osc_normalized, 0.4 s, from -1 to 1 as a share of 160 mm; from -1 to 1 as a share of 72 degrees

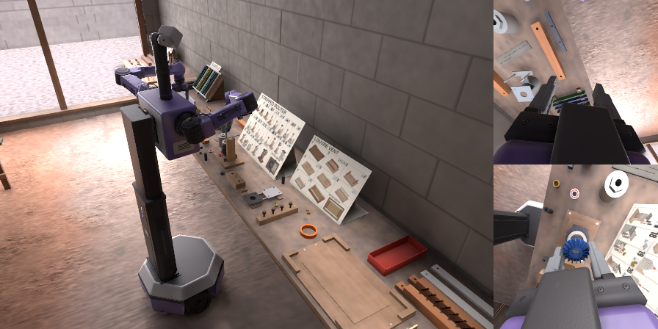R 437 114 214, -10 22 -97, 92 40 0, 46. L 330 501 288, 0 1 -100, -79 62 0, 69. Base. Camera -500 -1548 1131, 46 71 -52, 84 -55 -1

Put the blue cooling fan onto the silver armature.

[-0.001, 0.004, -0.023, 0.000, 0.000, 0.000, 0.24, 0.000, 0.000, 0.000, 0.000, 0.000, 0.000, -0.46, 0.000, 0.000, 0.000]
